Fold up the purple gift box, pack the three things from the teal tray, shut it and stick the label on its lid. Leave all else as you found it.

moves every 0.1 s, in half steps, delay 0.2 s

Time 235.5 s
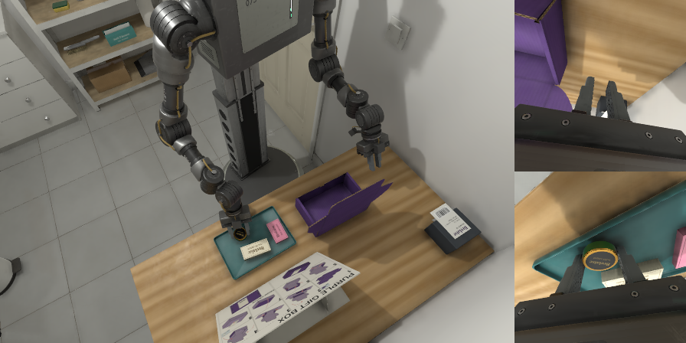C559 R467776345508593465598500522050e413703420 L600751400524586456588499547020e556707496

R500478500500500500496
R502454501
R515424501
R533406500500498500500
R568416502500492500500
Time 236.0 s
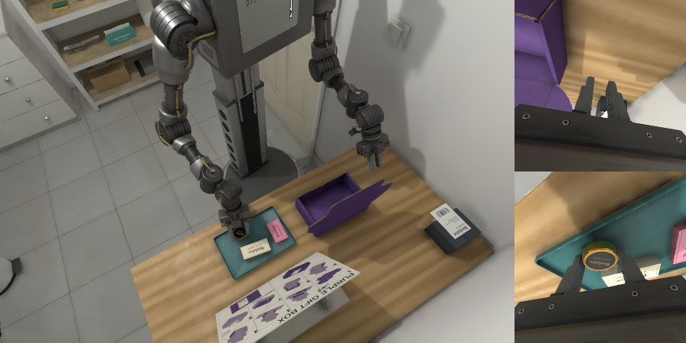C559 R467772345508593465597500522050e413703421 L600751400524586456588499547020e556707496

R597442503502486501500
R620464502502484500500
R624474503500484500500
R625478505500484500500
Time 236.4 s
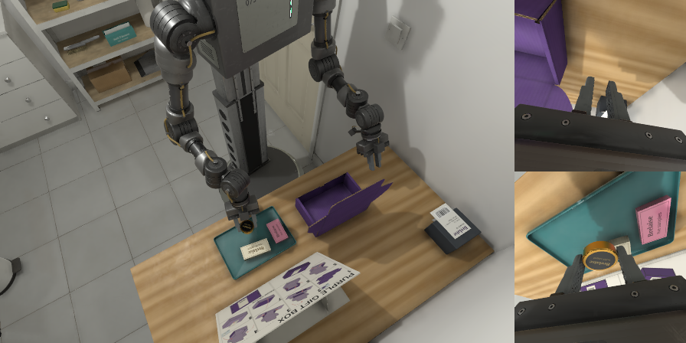C559 R478757346510593466596500527050e421705421 L600750400524586456588499547020e556707496

R625478507500484500500
R624482510501486498500
R625486515500486498500
R623494524500490500500
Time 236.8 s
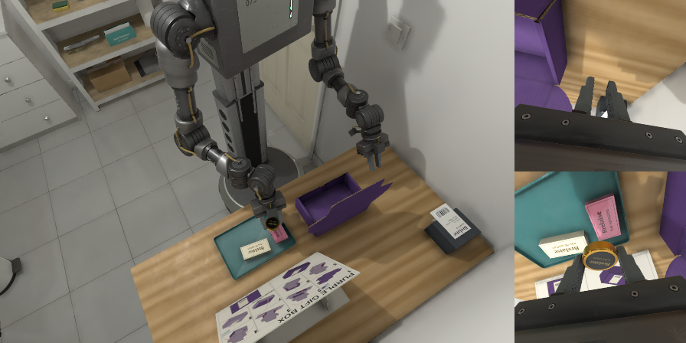C559 R502752346513594467593500537050e433706409 L600750400524586456588499547020e556707496

R621500533500494500500
R620506539500496500500
R619508542500496498500
R619508544500496498500
